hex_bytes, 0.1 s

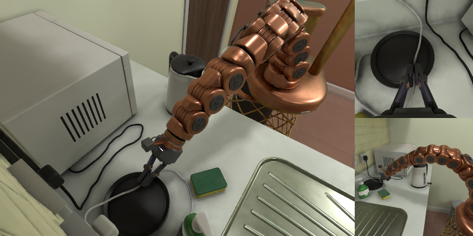R -71 561 261, -54 69 -49, -68 -1 74, 5. Camera 600, 3 75 66, 100 -4 0

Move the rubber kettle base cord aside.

84186480E7FE8017BBF23
